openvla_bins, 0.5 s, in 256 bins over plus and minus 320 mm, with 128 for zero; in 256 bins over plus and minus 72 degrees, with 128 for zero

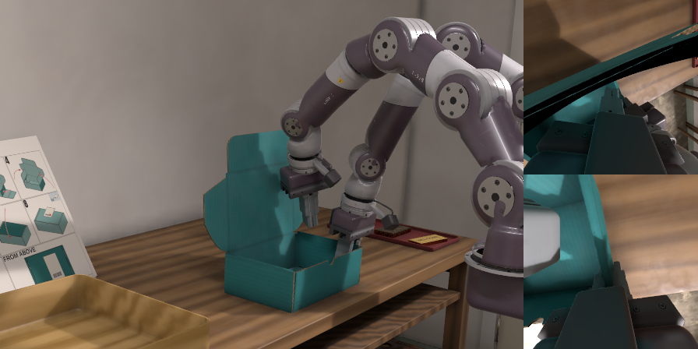R 166 188 1630, -18 95 27, 60 -12 79, 13. L 98 90 1632, 10 87 48, 92 -27 29, 0. Base. Camera 503, 5 -98 -18

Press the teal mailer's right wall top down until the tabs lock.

128 128 128 128 128 128 24 132 137 137 128 128 128 14 128 128 128
